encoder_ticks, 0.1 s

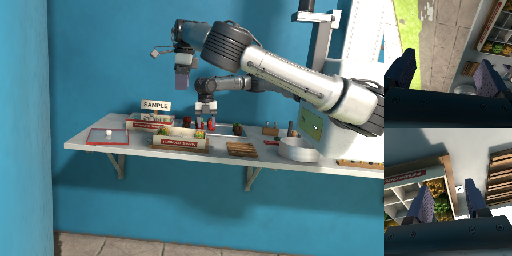R joints 80 72 -84 118 90 -92 136, 411 -373 85, -11 0 -99, -99 1 11, 51. L joints 109 4 -89 77 108 -96 74, 513 -71 286, 0 0 -100, 0 -100 0, 94. Torso joints 278. Base. Camera 443 997 407, 2 -97 -24, -100 -4 8
2953,2872,1089,3389,3070,997,3594,51,3284,2097,1032,2929,3274,957,2892,94,278,0,0,2048

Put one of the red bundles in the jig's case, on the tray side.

2934,2962,1099,3380,3053,1032,3495,51,3284,2097,1032,2929,3274,956,2892,94,278,0,0,2048
